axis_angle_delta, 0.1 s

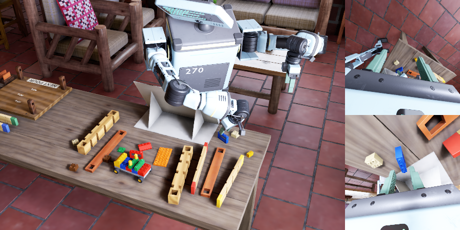R 350 51 66, -42 -21 -88, 43 -90 1, 34. L 380 339 313, 1 -1 -100, 97 -26 1, 75. Base. Camera 1785 -447 1244, -80 13 -58, 18 98 -2

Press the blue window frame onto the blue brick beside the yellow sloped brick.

right position: 0.0 -0.2 -1.6; rotation: 0.00 0.00 1.00 1.5
left position: 0.0 0.0 0.0
